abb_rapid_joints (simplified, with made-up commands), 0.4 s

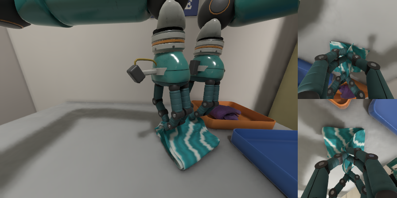R joints 104 56 -79 106 -83 79 37, 461 -90 88, -5 9 -99, -82 -58 -1, 0, tips 0 -8 144, 12 5 145, -12 4 146. L joints 104 39 -74 110 -94 85 130, 409 -15 88, 5 -7 -100, 81 59 0, 0, tips 0 7 143, 12 -9 146, -12 -9 146. Torso joints 427. Base. Head 6 17. Camera 195 10 206, 95 10 -29, 10 -99 0
T_ROB_R: MoveAbsJ [104.3,55.6,-79.0,105.8,-82.9,79.1,36.9], v10, fine, tool0;
T_ROB_R: g_MoveTo 0.0;
T_ROB_R: Set_thumb [0.0,-8.2,144.4];
T_ROB_R: Set_index [11.5,4.7,144.9];
T_ROB_R: Set_middle [-11.5,4.4,146.4];
T_ROB_L: MoveAbsJ [104.3,39.0,-74.3,110.4,-94.1,84.9,130.0], v10, fine, tool0;
T_ROB_L: g_MoveTo 0.0;
T_ROB_L: Set_thumb [0.0,7.1,143.3];
T_ROB_L: Set_index [11.5,-9.1,145.7];
T_ROB_L: Set_middle [-11.5,-8.6,146.1];
Set_torso [426.7];
Set_base [0.0,0.0,0.0];
Set_head [5.8,17.1];

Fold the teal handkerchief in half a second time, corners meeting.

T_ROB_R: MoveAbsJ [103.3,54.6,-79.2,100.5,-83.3,78.9,33.7], v80, fine, tool0;
T_ROB_R: Set_thumb [0.0,5.4,137.6];
T_ROB_R: Set_index [11.5,-3.1,141.2];
T_ROB_R: Set_middle [-11.5,-8.1,140.1];
T_ROB_L: MoveAbsJ [103.8,37.3,-74.8,104.0,-94.6,84.0,123.4], v80, fine, tool0;
T_ROB_L: Set_thumb [0.0,-3.8,138.2];
T_ROB_L: Set_index [11.5,0.7,141.4];
T_ROB_L: Set_middle [-11.5,2.0,141.7];
Set_base [-0.1,0.0,0.0];
